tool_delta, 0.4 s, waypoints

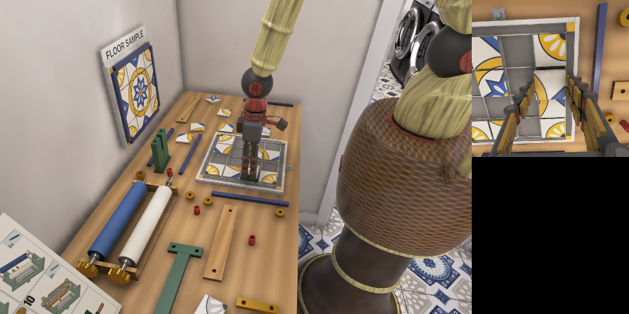R 65 590 710, 0 100 0, -18 0 -98, 54. Base. Camera 646, 2 62 79, 100 -3 0

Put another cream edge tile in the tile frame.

R502502513500500500491 B500500500
